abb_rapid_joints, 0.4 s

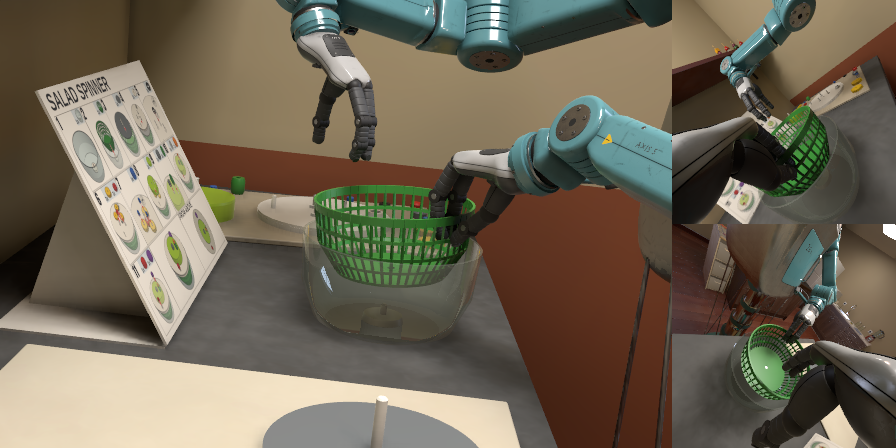R joints 39 59 -22 76 99 -107 -94, 389 -428 206, 0 0 -100, -21 98 0, 88, tips 15 -4 124, 21 98 126, 4 98 125. L joints 52 2 -88 96 21 -41 35, 319 -224 143, 13 -36 -92, -31 87 -39, 0, tips 15 -42 124, 20 -54 125, 3 -52 126. Torso joints 473. Base. Camera 840 680 402, -37 -90 -25, -93 35 11
T_ROB_R: MoveAbsJ [38.8,59.5,-21.8,76.3,99.1,-107.2,-93.7], vmax, fine, tool0;
T_ROB_R: g_MoveTo 87.6;
T_ROB_R: Set_thumb [15.1,-4.2,124.3];
T_ROB_R: Set_index [21.1,98.4,125.6];
T_ROB_R: Set_middle [4.1,98.5,125.5];
T_ROB_L: MoveAbsJ [51.7,1.9,-87.8,96.4,20.7,-40.6,34.7], vmax, fine, tool0;
T_ROB_L: g_MoveTo 0.0;
T_ROB_L: Set_thumb [15.3,-41.7,124.0];
T_ROB_L: Set_index [20.2,-53.5,124.9];
T_ROB_L: Set_middle [3.3,-52.4,126.0];
Set_torso [473.1];
Set_base [0.0,0.0,0.0];

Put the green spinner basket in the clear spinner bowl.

T_ROB_R: MoveAbsJ [44.0,58.1,-29.6,71.8,99.0,-108.6,-102.0], vmax, fine, tool0;
T_ROB_R: g_MoveTo 87.9;
T_ROB_R: Set_thumb [15.2,-4.4,124.2];
T_ROB_R: Set_index [21.1,98.1,124.8];
T_ROB_R: Set_middle [4.1,98.3,124.8];
T_ROB_L: MoveAbsJ [51.5,2.0,-87.8,96.4,20.6,-40.4,34.7], vmax, fine, tool0;
T_ROB_L: Set_thumb [17.4,-74.7,106.0];
T_ROB_L: Set_index [19.2,-28.6,112.0];
T_ROB_L: Set_middle [5.6,-36.5,116.0];
